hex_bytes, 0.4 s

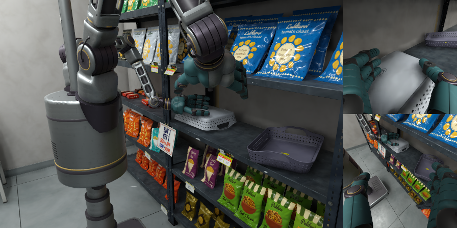R 132 182 933, 14 51 85, 99 -5 -13, 202, tips 0 -119 232, 37 116 235, 0 116 235, -37 116 235. L 211 477 1715, 99 13 -10, -12 15 -98, 131, tips 0 81 232, 37 -78 235, 0 -78 235, -37 -82 234. Camera 1518, -1 29 96, 100 4 0

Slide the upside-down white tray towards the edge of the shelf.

7FD80780280080080000080080080080080080080080080080080080084BA8E79F7FE7F87FB59180080080080080080080080080080080F7FB
